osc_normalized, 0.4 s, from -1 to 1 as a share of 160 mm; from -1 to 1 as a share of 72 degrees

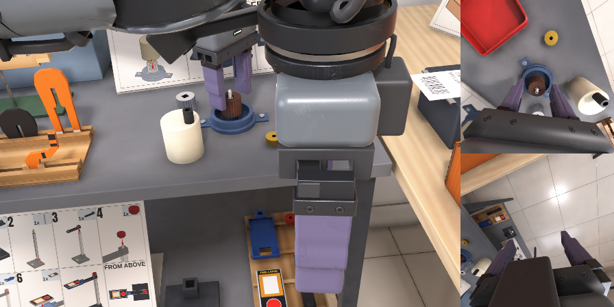R 519 -129 179, 0 0 -100, 0 -100 0, 94. L 400 267 55, 0 0 -100, -57 -82 0, 52. Base. Camera 503 -359 409, -14 79 -60, 99 12 -8

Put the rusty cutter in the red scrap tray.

[0.000, 0.000, 0.000, 0.000, 0.000, 0.000, -1.00, -0.001, 0.004, -0.090, -0.001, -0.002, -0.001, -0.11, 0.000, 0.000, 0.000]
